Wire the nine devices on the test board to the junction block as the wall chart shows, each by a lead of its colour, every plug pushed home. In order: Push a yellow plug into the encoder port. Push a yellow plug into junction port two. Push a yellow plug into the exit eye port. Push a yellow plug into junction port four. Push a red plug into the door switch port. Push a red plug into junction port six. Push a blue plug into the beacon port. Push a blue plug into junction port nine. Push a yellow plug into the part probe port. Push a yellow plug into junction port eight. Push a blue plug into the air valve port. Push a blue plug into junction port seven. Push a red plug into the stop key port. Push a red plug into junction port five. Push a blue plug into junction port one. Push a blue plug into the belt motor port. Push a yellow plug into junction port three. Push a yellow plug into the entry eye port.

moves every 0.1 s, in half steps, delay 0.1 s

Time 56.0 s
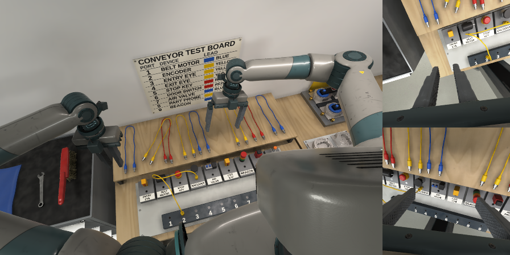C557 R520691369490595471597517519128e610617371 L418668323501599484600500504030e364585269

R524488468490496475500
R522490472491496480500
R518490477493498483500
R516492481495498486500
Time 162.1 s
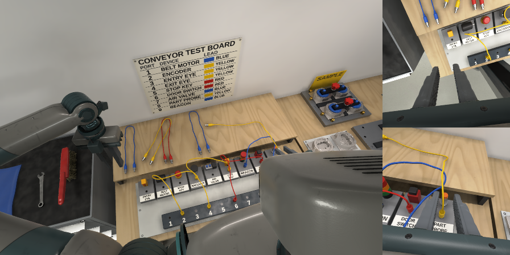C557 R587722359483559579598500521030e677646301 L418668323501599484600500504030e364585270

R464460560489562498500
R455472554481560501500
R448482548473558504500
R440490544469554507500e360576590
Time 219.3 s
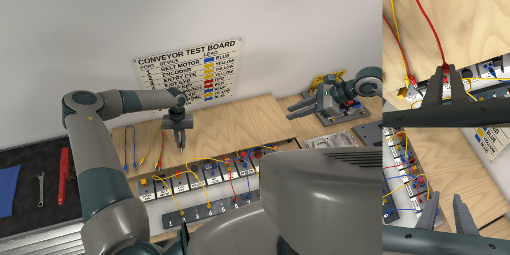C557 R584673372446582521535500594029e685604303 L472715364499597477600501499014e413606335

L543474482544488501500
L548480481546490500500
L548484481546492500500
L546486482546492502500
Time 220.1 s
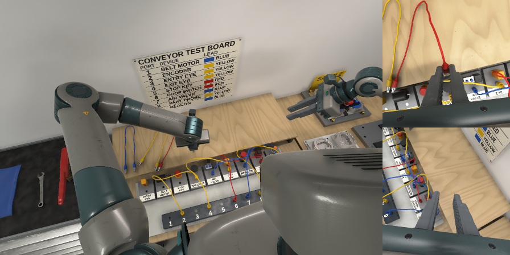C557 R584673372446582521535500594029e685604304 L486710358496595531599501512014e415603337

L473498475548490506500
L462498473548490506500e490584490
R498498497 L454498473547490508500e483606480
L452498473547492508500e490604478
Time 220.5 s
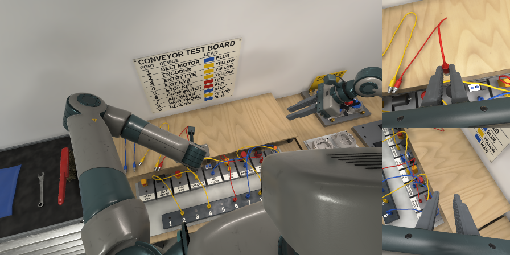C557 R584673372446582521535500594029e685604304 L480710354490582556598500517014e414616335

L453496472548492510500e497606478
L459496470546494510500e494612467
L469496470537496508500e495602465
L477496474529498507500e496582466
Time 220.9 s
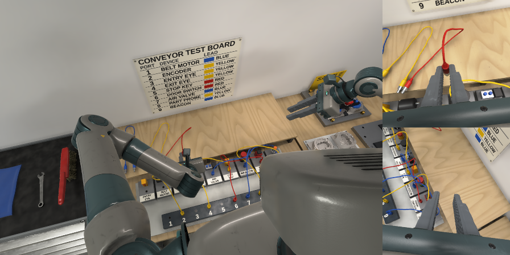C557 R584673372446582521535499594029e685604304 L474709350485566573598500521014e412630332

L485494479523498506500e498564472
L494498477519500503500e479584446
L492496479519500503500e449618396
L485494464523500506500e436640357
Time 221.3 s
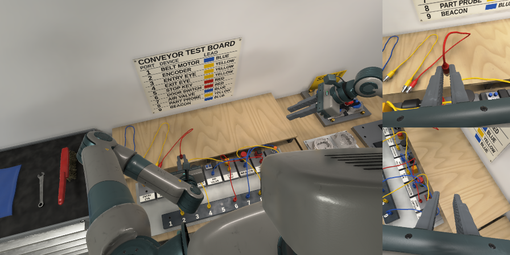C557 R584673372446582521535500594029e685604304 L472709345482555582598499521014e408650321

L475490447530500508500e444638339
L477496428527502508500e463614353
L484510421518500505500e477590372
L489536422497498500500e480566387
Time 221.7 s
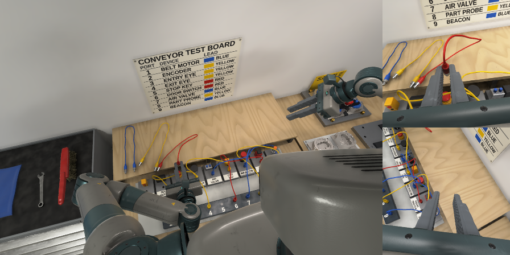C557 R584673372446582521535499594029e685604304 L469708337480543588598500522014e401667300

L493562427477498494500e479546393
L493556449463500492500e470522411
L495534472459504490500e469498441
L497534492470504492500e475492468
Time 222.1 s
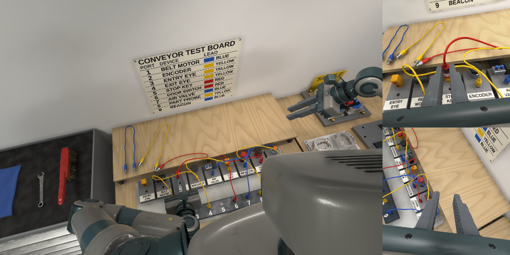C557 R584673372446582521535499594029e685604304 L468717326480555581597501523014e397677282

L498558501e487496482
L497578507e498504487
L497580510e502506489
L496564512e502504496
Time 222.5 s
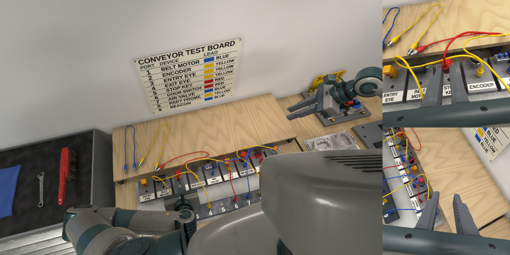C557 R584673372446582521535500594029e685604304 L467727326483563576598500522014e394677277

L496546512e502502499
L496526508e501498502
L497512502
hold
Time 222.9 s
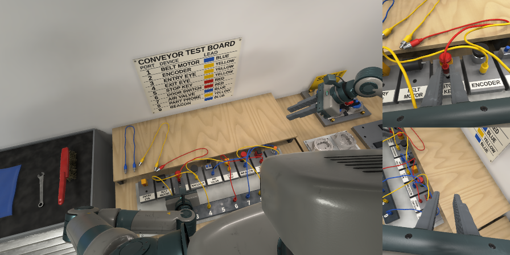C557 R584673372446582521535499594029e685604304 L467735329483563576598500522014e395677276

L499500498
hold
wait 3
L500502497
L500506497
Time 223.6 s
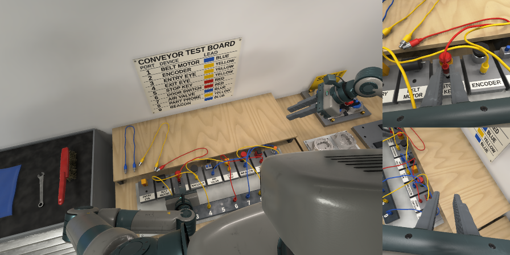C557 R584673372446582521535499594029e685604304 L467736329483563576598500521014e395677276

L499510496
L499512496
L498514497
L499514498
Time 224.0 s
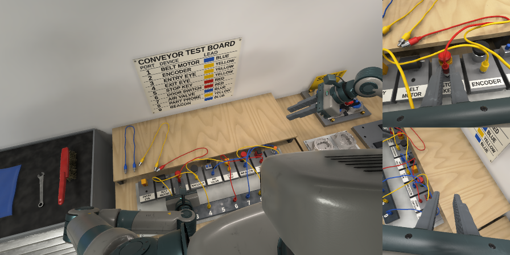C557 R584673372446582521535499594029e685604304 L467737328483563576598500521014e395678275

L499514498
L499516498
L499518498
L499522498
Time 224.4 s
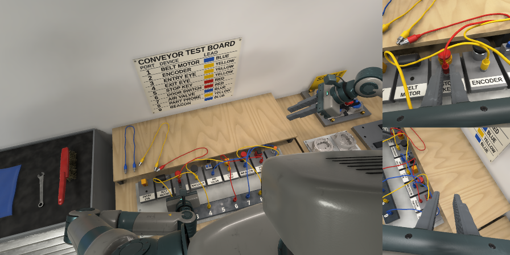C557 R584673372446582521535499594029e685604304 L467739328483562576598500522014e396678275

L499518498
hold
L499512498
L499508498
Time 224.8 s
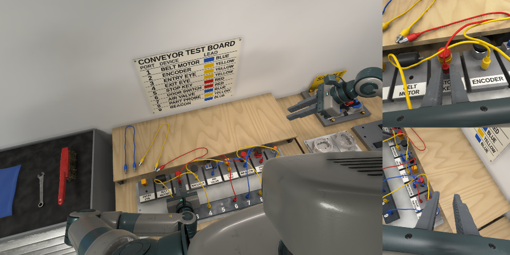C557 R584673371446582521535499594029e684604304 L467740328483562577598500522014e396679274

L499502498e497494510
L499498498e497494510
L499496498e497494510
hold
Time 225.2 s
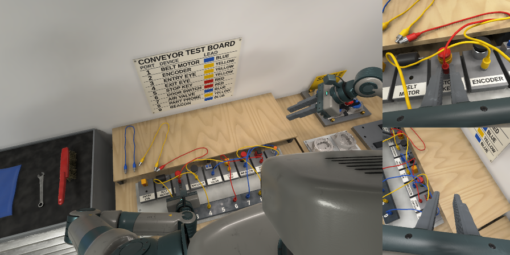C557 R584673372446582521535500594029e685604304 L467740328483563576598500522014e396679275

hold
L499496498503500500514
L499496498503500500510
hold
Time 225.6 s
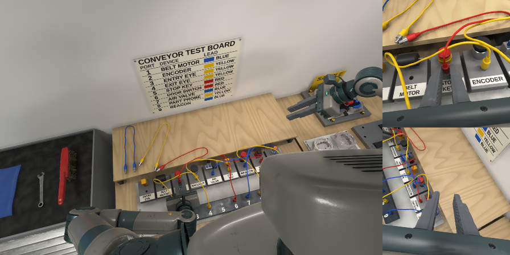C557 R584673372446582521535499594029e685604304 L467739329483563576598500521026e396678276

hold
L498496497496498498500
L498480494481492494500
L499460491463484489500
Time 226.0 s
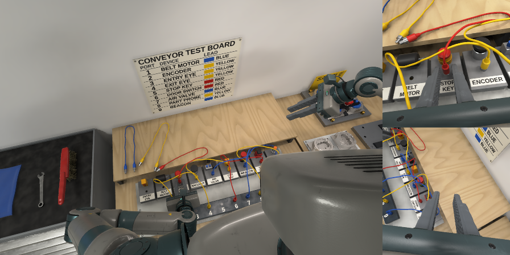C557 R584673372446582521535499594029e685604304 L467739328483565574597500523024e395678276

L502440489450480484500e495468552
L504430488444482483505e493458563
L502430486442486480500e490448563
L502434486442490480497e484442557
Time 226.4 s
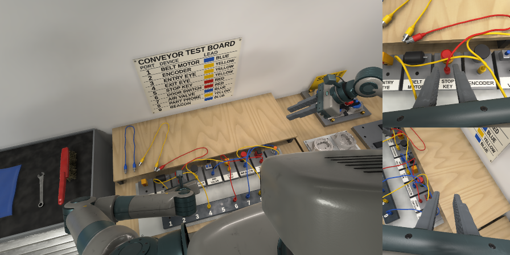C557 R584673372446582521535499594029e685604304 L467728327484586548594499533029e394672285

L503428483442500480500
L503418483443512481500
L502416482444524483500
L499422484448532485500
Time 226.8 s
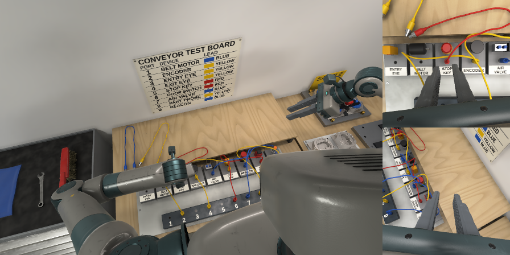C557 R584673372446582521535499594029e685604304 L468715324495599516596500529026e390659294

L492438496453540489500
L485452510458546493500
L478470525463552496500
L474482536468554500500e509446552
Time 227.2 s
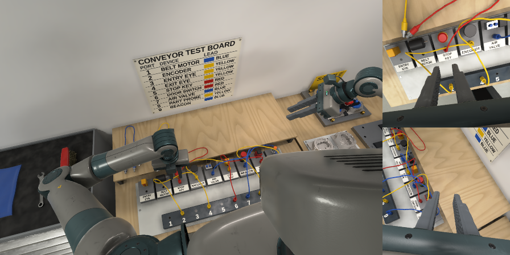C557 R584673372446582521535499594029e685604304 L467707325501600493600500507026e388651299

L469498543472556502500e517442559
L466510548476558504500e524452559
L466522548479558508500e532456560
L464530550481558508500e541468559
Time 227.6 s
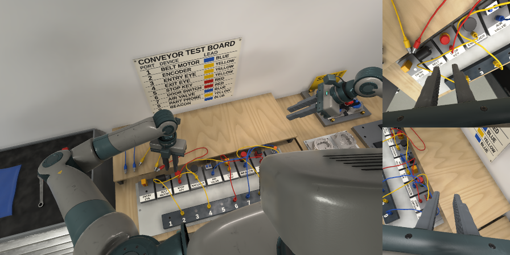C557 R584673372446582521535499594029e685604303 L461707334492597475595500468026e391640310

L467536550482560510500e545468561
L466540548484560511500e550470561
L469540546486556512500e548474554
L471538542489552512500e545486544
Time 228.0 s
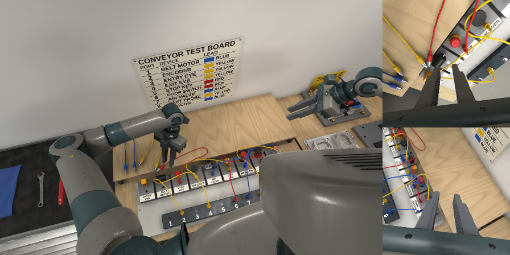C557 R584673372446582521535499594029e685604303 L456713342478593470580500440026e397636318

L476534536492544510500
L481528528494536509500
L487518516
L492508506500510503500
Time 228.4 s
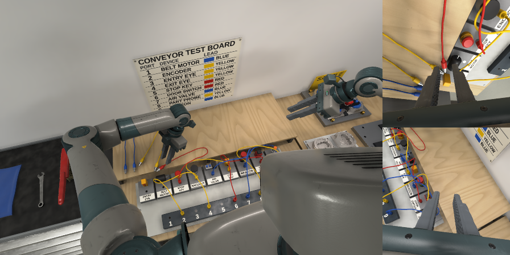C557 R584673372446582521535499594029e685604303 L452720349465589472562500421026e405635325

hold
hold
hold
L490506490496500505494e510490510
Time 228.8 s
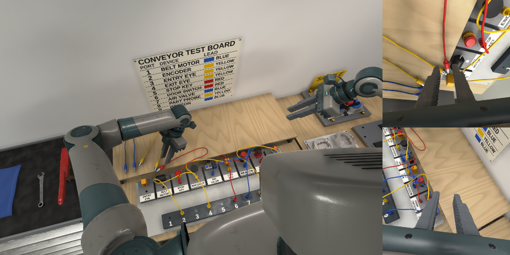C557 R584673372446582521535499594029e685604303 L452720349464589473561500420026e406635325

L480514482492500510500e517484517
L471522476489498515500e519492516
L470528475489498515500e521508512
L474538477488498514500
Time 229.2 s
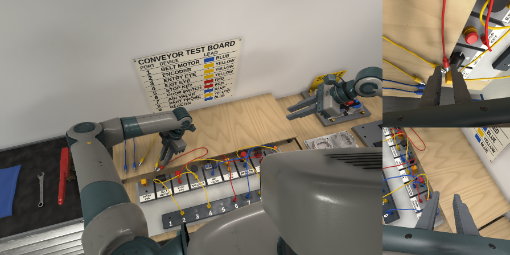C557 R584673372446582521535499594029e685604303 L448723346459585469561501421020e407633327

L477544482491500511500
L486538488
L493526493
hold
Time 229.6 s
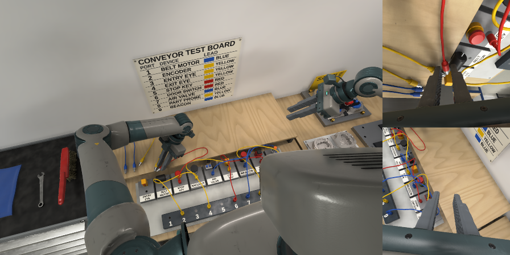C557 R584673372446582521535499594029e685604303 L445730344453581464561500421020e411638328

hold
L499500498
L499500498500500500480
hold
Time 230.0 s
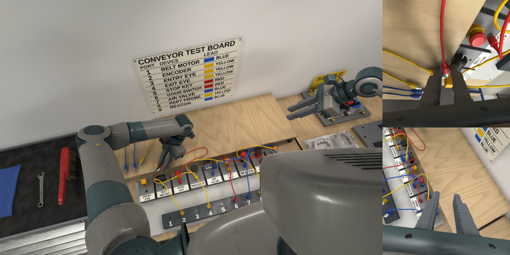C557 R584673372446582521535499594029e685604303 L445731344453581464561500421020e411639328

hold
hold
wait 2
L500466503505502494500
L503432508510506486500
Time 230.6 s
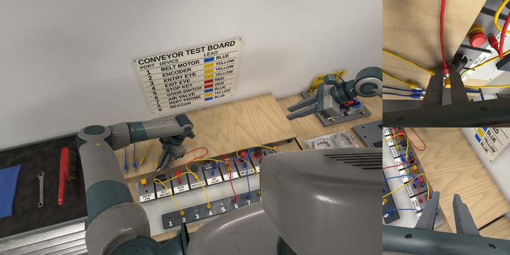C557 R584673372446582521535499594029e685604303 L445731344453581464561500421014e411639328

L511400516517510476500
L521394520521512468500
L534402518526514460500
L546418510530514455500e430450452
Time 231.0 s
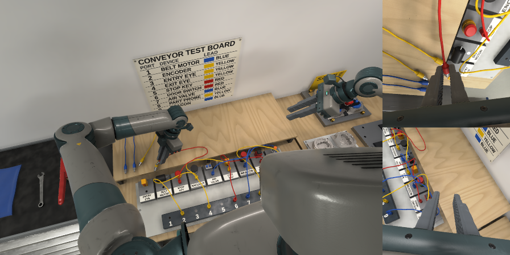C557 R584673372446582521535500594029e685604303 L448715347464590477556501417014e402629325

L558440499531512449500
L566454490531510447500
L573470483530508445500
L579482474530506445500
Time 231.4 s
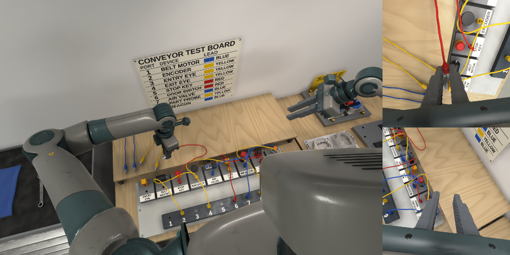C557 R584673372446582521535500594029e685604303 L458704347492600496550501413014e389623315

L584494466530506445500
L587502461530504442500
L589508457530502442500
L590512451530500442500
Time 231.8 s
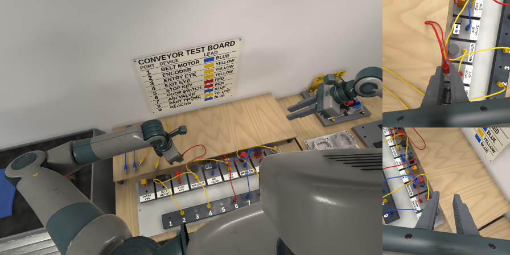C557 R584673372446582521535500594029e685604303 L473703342525596514547500412014e380629301

L591516446530498442500
L590516444532496444500e479580393
L585518443531492447500e490582395
L578518443529490451500e501584397
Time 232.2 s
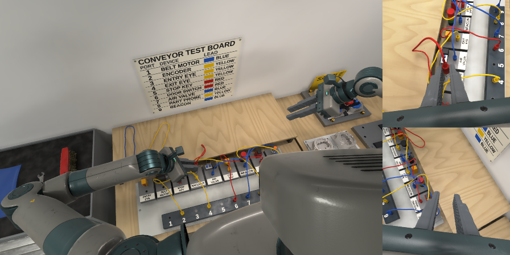C557 R584673372446582521535499594029e685604304 L491706333556576532549501413014e374645279

L572520442525486456500e511588400
L566520441524484461500e522592402
L564524438523480467500e534598398
L561530433521474473500e549606395
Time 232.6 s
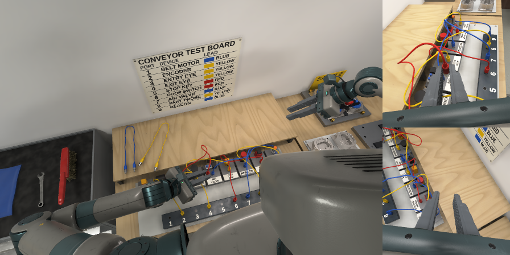C557 R584673372446582521535499594029e685604304 L503709323569555548557500418014e377661263

L556538429513466481500e565610394
L549548427508460490500e581614389
L540562431500456500500e597612381
L529576441493454507500e611604379
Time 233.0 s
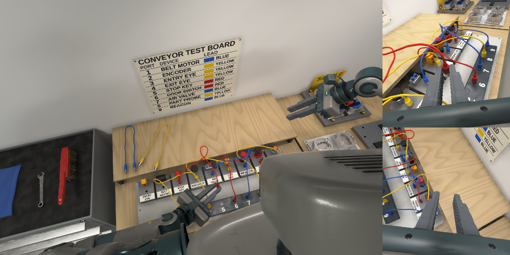C557 R584673372446582521535499594029e685604304 L511716313563546563571500430014e386675249

L521586449485454510500e614590391
L510586459482458513500e602570416
L504574468484466511500e586552442
L501546480489478508500
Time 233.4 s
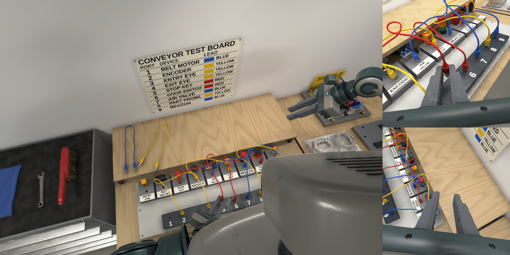C557 R584673372446582521535499594029e685604304 L514730304542555573587500450014e404691230

hold
hold
hold
hold
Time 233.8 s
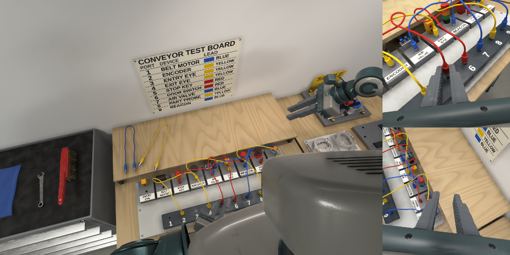C557 R584673372446582521535500594029e684604304 L514735303535558573590500457014e411695225

hold
hold
L500500497
L499504498
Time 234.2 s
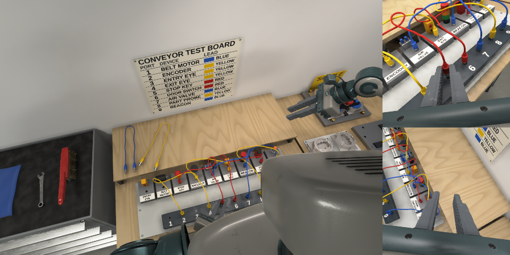C557 R584673372446582521535499594029e685604304 L515735303535558573590500457014e411695225

L499510498
L499512498
L499514498
L500512497
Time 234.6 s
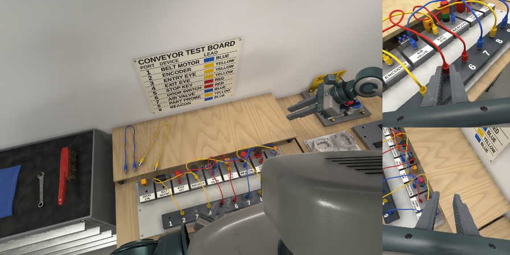C557 R584673372446582521535499594029e685604304 L515737303535558573590500457014e411695225

L498512497
L498514497
L499516498
L499518498
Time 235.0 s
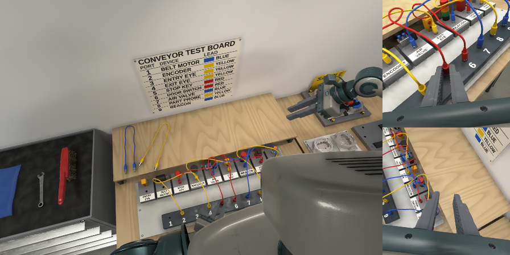C557 R584673372446582521535499594029e684604304 L515738303535558574590500457014e411695224

L499520498
L499522498
hold
L499516498496500501500
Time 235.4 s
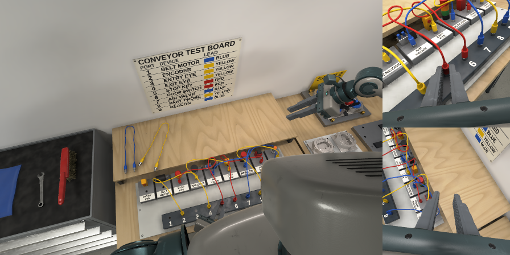C557 R584673372446582521535499594029e684604304 L515740303536557574590500457014e411695224

L499512498
L499506498
L499502498
L499498498
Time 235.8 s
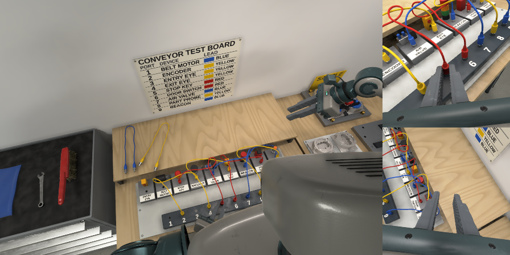C557 R584673372446582521535499594029e684604304 L515740303536557574590500457014e411695224

L500496497
hold
hold
L500496497500500500514
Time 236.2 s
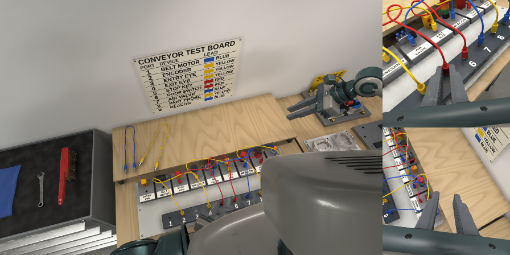C557 R584673372446582521535500594029e685604304 L515740303535559573590500457014e411695224

L500496497502500499510
L498498497
hold
L496496498
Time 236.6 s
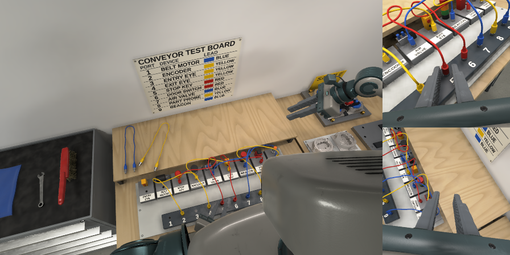C557 R584673372446582521535499594029e685604304 L515739303535558573590500457024e412695224

L497478495506508498500e480488509
L494454492513514494500e458474510
L489428491519522489500
L483408493524526486506
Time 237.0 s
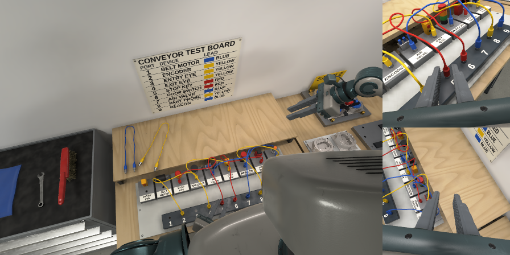C557 R584673372446582521535499594029e684604304 L514733302542553574587500451024e405691225

L470392506527528483500
L458384520528524481500
L440392540525520483500e404410523
L427410553519518485500
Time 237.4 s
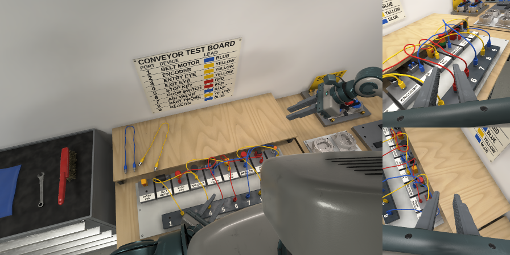C557 R584673372446582521535499594029e684604304 L507714305557537573579500439030e390678227

L415434567510514493500
L407454573502510499500
L400472577493504507500
L397486577485500513500
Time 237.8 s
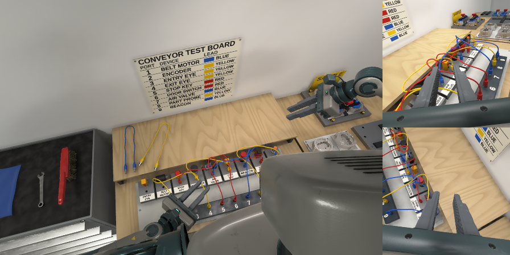C557 R584673372446582521535499594029e685604304 L492705317563534570574500433030e375661235

L398496574478496520500
L400502570473492524500e456414560
L401504564470488526500e469430551
L402506559465484527500e477440548
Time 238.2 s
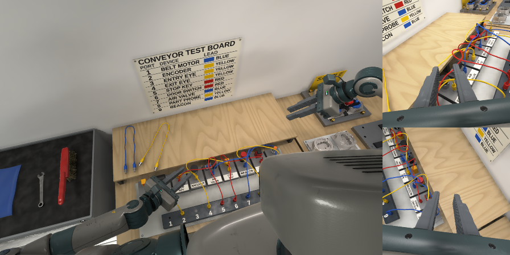C557 R584673372446582521535499594029e685604304 L476705329556549567576500435030e368648244

L400504555462480529500e481444557
L394504554457476530500
L387506552453474530500
L386506550451470527500
